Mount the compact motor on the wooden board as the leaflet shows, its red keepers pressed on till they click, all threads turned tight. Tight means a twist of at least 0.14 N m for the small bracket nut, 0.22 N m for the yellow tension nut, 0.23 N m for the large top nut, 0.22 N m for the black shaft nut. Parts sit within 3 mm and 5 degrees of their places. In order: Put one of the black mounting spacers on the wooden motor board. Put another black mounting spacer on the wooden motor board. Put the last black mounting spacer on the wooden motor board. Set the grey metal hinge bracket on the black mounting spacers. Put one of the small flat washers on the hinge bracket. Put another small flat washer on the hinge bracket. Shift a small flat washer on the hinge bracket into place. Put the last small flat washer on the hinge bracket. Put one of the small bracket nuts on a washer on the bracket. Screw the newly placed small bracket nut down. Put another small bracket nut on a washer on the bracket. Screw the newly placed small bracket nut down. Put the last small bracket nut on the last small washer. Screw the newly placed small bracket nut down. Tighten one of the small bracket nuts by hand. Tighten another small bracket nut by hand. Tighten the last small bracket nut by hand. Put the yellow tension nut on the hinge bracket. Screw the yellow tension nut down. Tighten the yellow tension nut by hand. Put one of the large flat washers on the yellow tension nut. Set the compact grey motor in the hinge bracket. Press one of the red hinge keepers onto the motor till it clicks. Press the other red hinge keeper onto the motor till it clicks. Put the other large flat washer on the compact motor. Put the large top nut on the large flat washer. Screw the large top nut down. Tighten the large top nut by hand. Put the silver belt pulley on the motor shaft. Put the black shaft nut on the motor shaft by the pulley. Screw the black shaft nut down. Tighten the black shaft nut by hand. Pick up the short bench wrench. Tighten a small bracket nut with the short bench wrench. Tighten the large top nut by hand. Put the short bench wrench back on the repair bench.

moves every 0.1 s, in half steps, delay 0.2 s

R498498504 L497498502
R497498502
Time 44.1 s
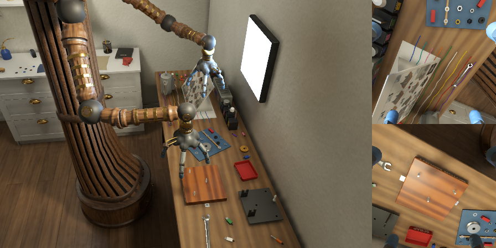C541 R509773501500600500515500599195t500390679i609500679m500609679r391500679e405709507 L539760646500600500485500401196t500610679i610500679m500390679r390500679e477697731

R496496500 L498498501
R495496499 L499500498 B500500502
R495498499 L498500497
R492498498500502500500 L497498495500502500500 B500500503
R490498495 L497498495 B500500504
R489498493500502500500 L498498492500502500500 B500500505
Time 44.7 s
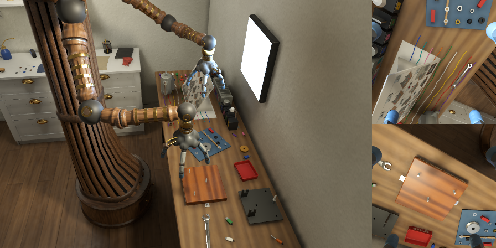C541 R509773501500600500515500599195t500390679i609500679m500609679r391500679e404709507 L539760646500600500485500401196t500610679i610500679m500390679r390500679e477697730

R489498493 L499498491 B500500505
R486496492500502500500 L498498489499502498500 B500500505
R485498490500504500500 L497500488499504498500 B500500506
R484498489 L498500485 B500500507
R483498487499504498500 L500498484500502500500 B500500508
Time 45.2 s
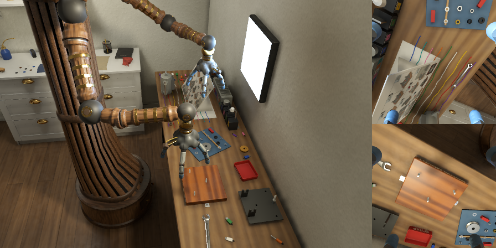C541 R509772501500600500515500599195t500390679i609500679m500609679r391500679e404709508 L539760646500600500485500401196t500610679i610500679m500390679r390500679e477697730

R480498486 L500498484500504500500 B500500508
R479498485498504501500 L499498482 B500500509
R479496485 L498498480500504500500e516490483 B500500509
R479496485500504500500 L499498479500504500500e516488483 B500500510
R477498481500504500500 L500498477499504498500 B500500510
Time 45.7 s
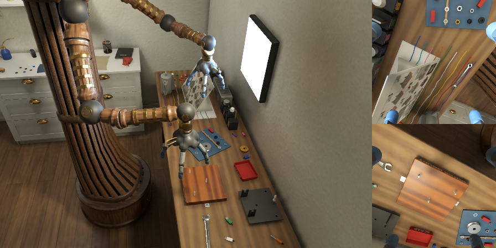C541 R509772501500600500515500599195t500390679i609500679m500609679r391500679e404710509 L539760646500600500485500401196t500610679i610500679m500390679r390500679e477695729

R476498480500504500500 L497498476497504499500 B500500511
R474498481500506500500 L496498474498506501500 B500500512
R474498481500506500500 L498498473500506500500 B500500512
R473498479500504500500 L498500473500504500500 B500500512
R472498477500504500500 L497500472500504500500 B500500513
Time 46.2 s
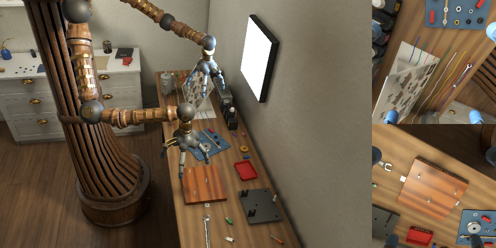C541 R509772501500600500515500599195t500390679i609500679m500609679r391500679e404711510 L539760645500600500485500401196t500610679i610500679m500390679r390500679e476695729

R469498476498506501500 L498498471499506498500e518488475 B500500513
R470498478498506501500 L498498471499506498500 B500500513
R469496476500506500500 L498498471500506500500 B500500514
R468496475500506500500 L497498469500506500500 B500500515
R469498472500506500500 L499498468499506498500 B500500514
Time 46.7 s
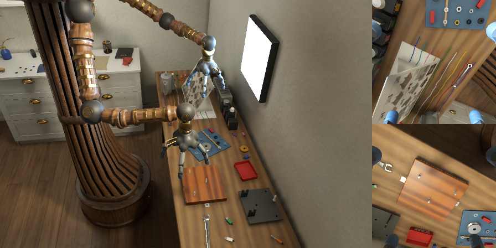C541 R508773501500600500515500599195t500390679i609500679m500609679r391500679e404712512 L539761645500600500485500401196t500610679i610500679m500390679r390500679e475693728

R469498472500506500500 L499498468499506498500 B500500514
R468498475500506500500 L496498467500506500500 B500500515
R467498476498506501500 L496498467500506500500e518486472 B500500515
R467498473498506501500 L498498466499506498500 B500500515
R467498473500506500500 L498498466499506498500 B500500515
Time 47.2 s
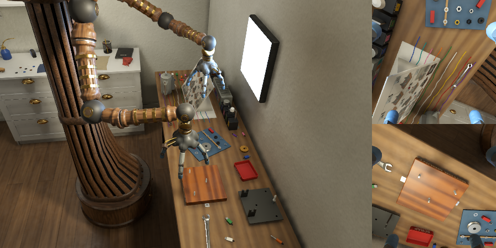C541 R508773500500600500516500599195t500390679i609500679m500609679r391500679e405714514 L539760645500600500485500401196t500610679i610500679m500390679r390500679e473691726

R466498474500506500500e481496493 L498498466498506501500 B500500515
R466498474500506500500 L498498466500506500500 B500500515
R467496473500506500500 L497498464499506498500 B500500515
R467496473501506502500 L497498464499506498500 B500500515
R467498473501506502500 L497498469500506500500 B500500515
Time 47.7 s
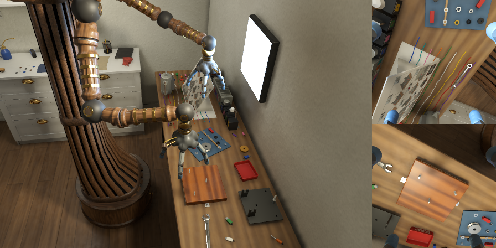C541 R508773500501600500516500599195t500390679i609500679m500609679r391500679e404714515 L539760645500600500484500401196t500610679i610500679m500390679r390500679e472689725

R467498473500506500500 L496498467500506500500e516486469 B500500515
R467498473498506501500 L496498467500506500500 B500500515
R467498473498506501500 L496498467499506498500 B500500515
R468498475500506500500 L499498468499506498500 B500500514
R471496475500506500500e488508512 L497498469500506500500 B500500514
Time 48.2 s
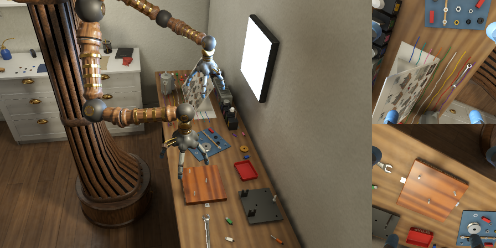C541 R508773500500600500515500599195t500390679i609500679m500609679r391500679e405715517 L539760645500600500485500401196t500610679i610500679m500390679r390500679e471687724

R471496475500506500500e500526535 L497498469500506500500 B500500514
R469498476500506500500e506536552 L498498471499506498500 B500500514
R470498478498506501500e506530548 L498498471497506499500 B500500513
R470498478498504501500e506520536 L497498472498506501500 B500500513
R470498478498504501500e504516530 L495498473500504500500 B500500512
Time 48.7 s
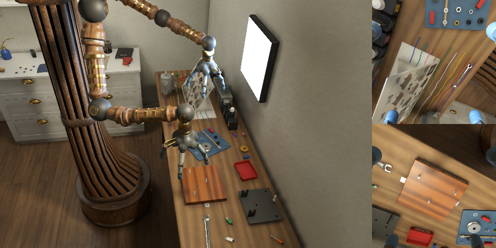C541 R508772500500600501516499599195t500390679i609500679m500609679r391500679e408720527 L539760644500600500484500401196t500610679i610500679m500390679r390500679e469686722

R472498477498506501500e504514526 L495498473500504500500 B500500512
R473498479498506501500e504510521 L498498473500504500500 B500500511
R475500482500504500500e504508519 L499498475499504498500 B500500511
R477498481500504500500e504506514 L498496478499504498500 B500500511
R478498483498504501500e503506512 L496498479500504500500 B500500510
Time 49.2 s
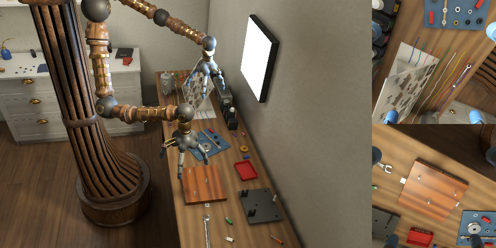C541 R508772500500600500516499599195t500390679i609500679m500609679r391500679e413726540 L539761644500600500484500401196t500610679i610500679m500390679r390500679e467684720

R479498485498504501500e502504508 L496498479500504500500 B500500509
R479498485500504500500e502504508 L498498480499504498500 B500500509
R480498486500504500500e501502506 L499498482499504498500 B500500508
R481498488e502502503 L498498485500504500500 B500500507
R483498487498502501500e502500503 L495498484 B500500507
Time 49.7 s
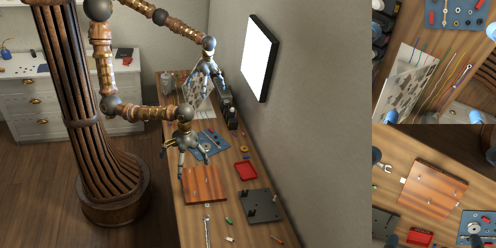C541 R508773500500600501516499599195t500390679i609500679m500609679r391500679e417728545 L540761644500600500484500401196t500610679i610500679m500390679r390500679e465683719

R484498489e502500503 L494498487500502500500 B500500507
R486498492500502500500e503500501 L495498489 B500500506
R487498494500504500500 L497498490500502500500 B500500505
R489496493 L498498492 B500500504
R489496493 L498498492499502498500 B500500504
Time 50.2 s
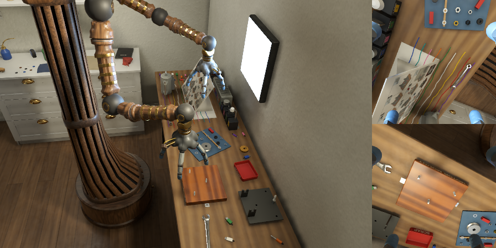C541 R508773500500600500516500599195t500390679i609500679m500609679r391500679e418728548 L539761644499600500484500401196t500610679i610500679m500390679r390500679e465682718

R490498495 L496498493 B500500503
R493498497 L495498496 B500500502
R495498499
R496498500500502500500 L497498499 B500500501
hold
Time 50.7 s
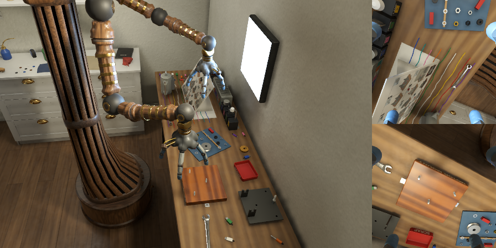C541 R507773500500600500515500599195t500390679i609500679m500609679r391500679e419728549 L539761644500600500484500401196t500610679i610500679m500390679r390500679e464682717

L497498502500502500500
hold
hold
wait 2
Re513502511
Re521506520
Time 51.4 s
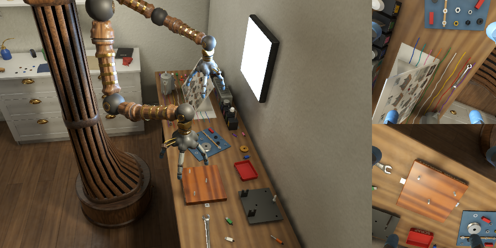C541 R508773500500600500516500599195t500390679i609500679m500609679r391500679e419728549 L539761644500600500484500401196t500610679i610500679m500390679r390500679e464682717

Re521506520
Re520504518
Re519502516
Re517502516
Re517502513
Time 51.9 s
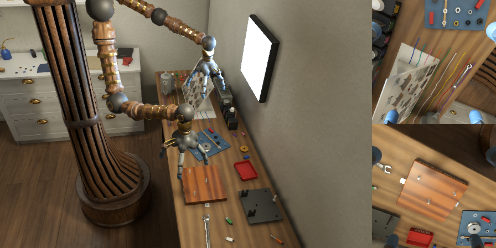C541 R508772500500600500516500599195t500390679i609500679m500609679r391500679e423730554 L539761644500600500484500401196t500610679i610500679m500390679r390500679e464682717

Re517502513
Re516502511
Re516500511
hold
Re515500510
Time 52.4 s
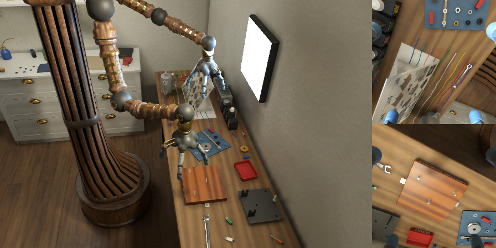C541 R508773500500600501516500599195t500390679i609500679m500609679r391500679e427731560 L539761644500600500484500401196t500610679i610500679m500390679r390500679e464682717

R496498500e518502515
Re517500513
hold
Re514500508
hold
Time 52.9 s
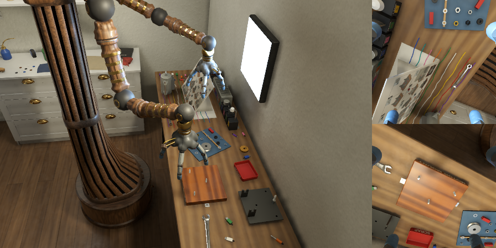C541 R508773500500600500516500599195t500390679i609500679m500609679r391500679e430732563 L539761644500600500484500401196t500610679i610500679m500390679r390500679e464682717

Re516498511
hold
Re516498511
hold
Re518500510
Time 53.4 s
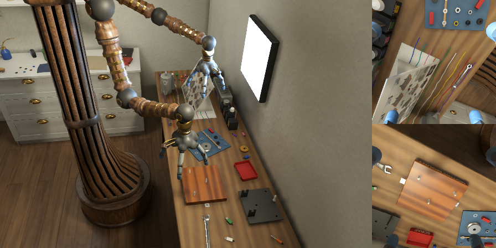C541 R508773500500600500516500599195t500390679i609500679m500609679r391500679e432732566 L539760644500600500484500401196t500610679i610500679m500390679r390500679e464682717

hold
Re518498510
hold
Re518496510
R496498500e520498514
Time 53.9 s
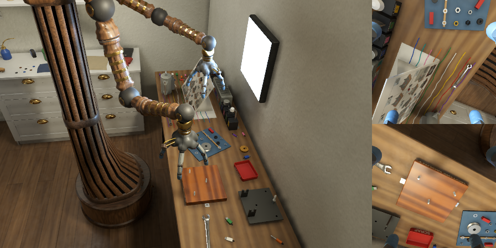C541 R508773500500600500516500599195t500390679i609500679m500609679r391500679e435732569 L539761644500600500484500401196t500610679i610500679m500390679r390500679e464682717

Re519498512
Re518498510
hold
Re518496510
Re523494514
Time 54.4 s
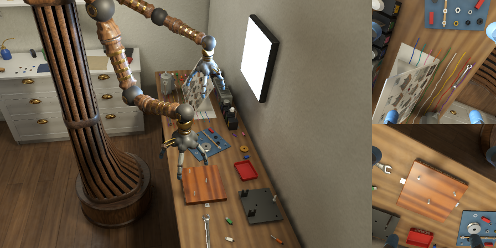C541 R508773500500600500516500599195t500390679i609500679m500609679r391500679e439732573 L539761644500600500484500401196t500610679i610500679m500390679r390500679e464682717

Re523494514
Re522496513
Re522496513
Re522494513
Re523494514
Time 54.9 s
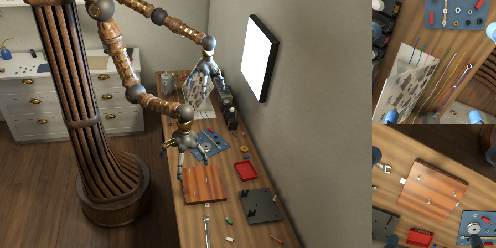C541 R508773500500600500516500599195t500390679i609500679m500609679r391500679e443731577 L539761644500600500484500401196t500610679i610500679m500390679r390500679e464682717

Re525492515
Re525492515
Re526492517
Re529492517
Re530490519
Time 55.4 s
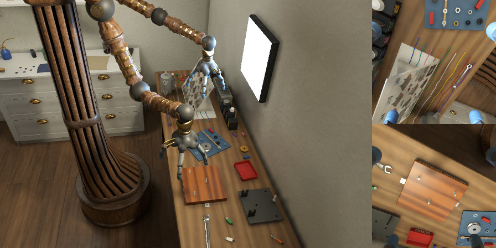C541 R508773500500600500516500599195t500390679i609500679m500609679r391500679e448729581 L539761644500600500484500401196t500610679i610500679m500390679r390500679e464682717

R497490511 L490492511
R499482526 L480486521
R497476534 L474482530
R497476534 L472482531
R497476534e501500513 L475482529
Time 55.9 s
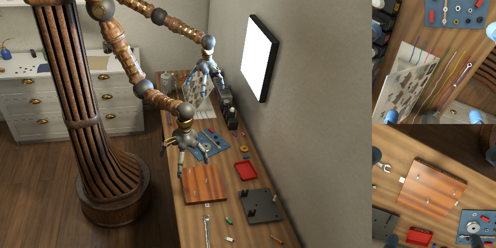C541 R508770503500600500516500599195t500390679i609500679m500609679r391500679e449729585 L537759647500600500484500401196t500610679i610500679m500390679r390500679e462683723

R501476532e510496520 L476482526
R504476533e530488538 L476482526
R502474538e548480560 L473482533
R500472547e554474570 L467478539
R500468549e551470572 L465476542
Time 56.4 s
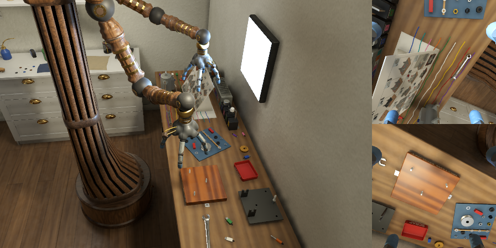C541 R508764512500600500516500599195t500390679i609500679m500609679r391500679e452728594 L531754654501600500484500401196t500610679i610500679m500390679r390500679e458686732

R500464554e549466573 L462474546
R502454569e553458587 L451464558e473502556
R504442584e551448600 L439456570e464504568
R503438594e544444604 L436454579e458504570
R503438594e540436604 L436454579e463484578
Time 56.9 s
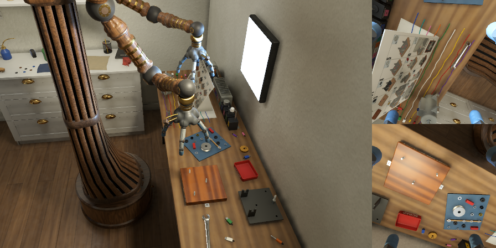C541 R510754528501600500516500599195t500390679i609500679m500609679r391500679e464718617 L520746668501600499484500401196t500610679i610500679m500390679r390500679e449688748

R502448576e530444585 L436454576e475448594
R501472539e516468542 L444458569e478440588
Re508490509 L464476541e487466548
L487490510
hold
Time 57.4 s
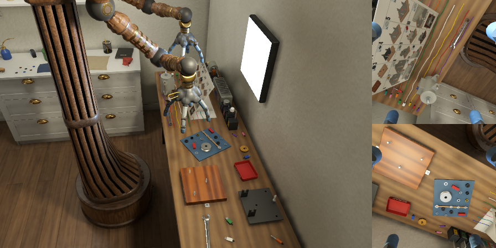C541 R510742546500600500516500599195t500390679i609500679m500609679r391500679e469708634 L504735688501600499484500401196t500610679i610500679m500390679r390500679e440680770

hold
R498498501
hold
R496496505 L495498503
R493494504 L493498504
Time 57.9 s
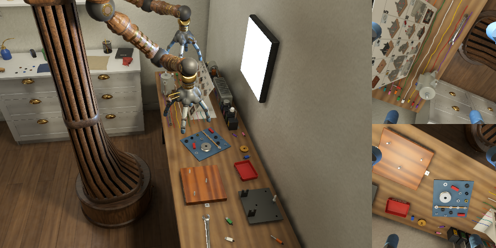C541 R511743545500600500516500599195t500390679i609500679m500609679r391500679e470708634 L504735688500600500484500401196t500610679i610500679m500390679r390500679e441680769

L495498503
hold
hold
hold
B499494500
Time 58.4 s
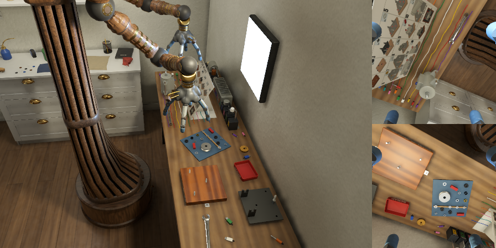C541 R510742546500600500516500599195t500390679i609500679m500609679r391500679e469708634 L504735688500600500484500401196t500610679i610500679m500390679r390500679e440680770

B497483500
B494470501
B492460500
B490452500
B489448500
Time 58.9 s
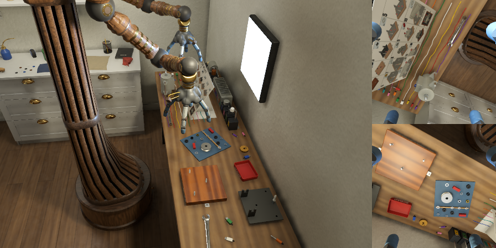C541 R511741541500600499516501599195t500390679i609500679m500609679r391500679e471708627 L505735684500600499484499401196t500610679i610500679m500390679r390500679e441680763

B489446500
B490448500
B491453501
B492460500
B494470500
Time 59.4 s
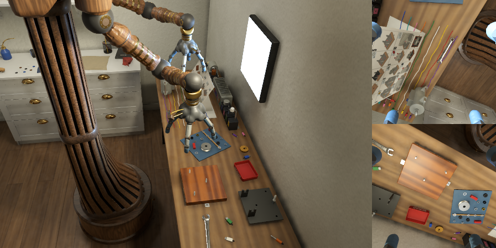C541 R516742507500600501516499599195t500390679i609500679m500609679r391500679e475708594 L509734650500600500484500401196t500610679i610500679m500390679r390500679e446680730

B497481500
B499492500
hold
hold
hold
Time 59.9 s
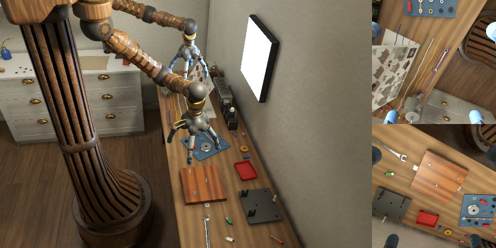C541 R518742496500600501516499599195t500390679i609500679m500609679r391500679e477708585 L511735638500600500484500401196t500610679i610500679m500390679r390500679e447680721

hold
hold
hold
hold
hold
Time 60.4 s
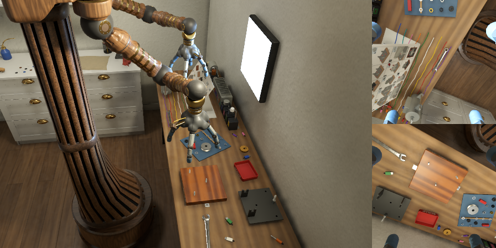C541 R518742497500600500516500599195t500390679i609500679m500609679r391500679e477708585 L511735639500600500484500401196t500610679i610500679m500390679r390500679e448680720

hold
hold
Le510478508
Le518454517
Le520444518
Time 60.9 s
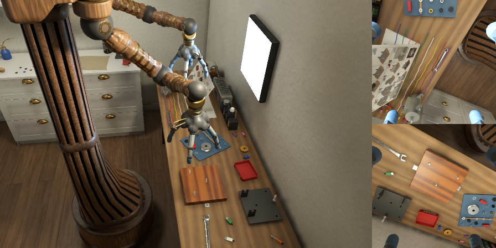C541 R518742497500600500516500599195t500390679i609500679m500609679r391500679e477708585 L511735639500600500484499401196t500610679i610500679m500390679r390500679e448678721

Le519444516
L497498499e518444515
Le519444512
Le520442509
Le519442507
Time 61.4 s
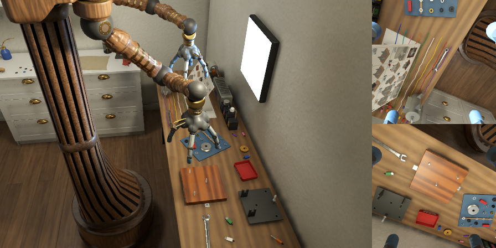C541 R518742497500600500516500599195t500390679i609500679m500609679r391500679e477708585 L511735639500600500484500401196t500610679i610500679m500390679r390500679e452666725

Le518442506
Le518440503
Le520442498
Le517444497
Le516444495
